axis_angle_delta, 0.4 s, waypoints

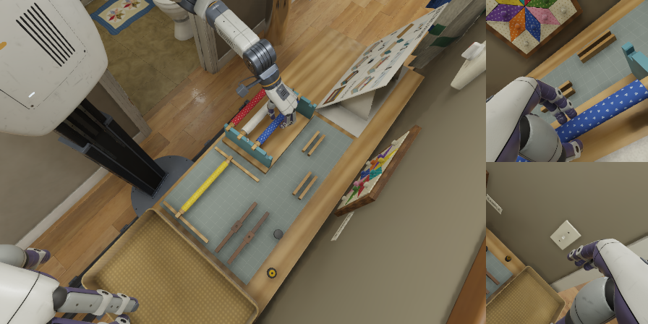R 445 -230 520, 0 0 -100, 100 0 0, 96, tips 15 -12 123, 21 106 124, 4 106 125, -13 107 122, -28 104 102. L 500 301 106, -1 -1 -100, -98 21 0, 27, tips 15 -25 124, 24 -66 125, 6 -67 125, -10 -43 56, -22 -41 51. Base. Camera 593 -128 802, -18 32 -93, 90 44 -2

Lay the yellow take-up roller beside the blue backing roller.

right position: 0.0 0.0 0.0; thumb: 0.0 0.0 0.0
left position: 0.0 -0.1 0.5; gripper: 2.9; thumb: 0.0 0.0 0.0; index: 0.0 -0.2 0.0; middle: 0.0 -0.1 0.0; ring: 0.0 0.3 0.5; little: 0.0 0.2 0.5
base: 0.0 0.0 0.0
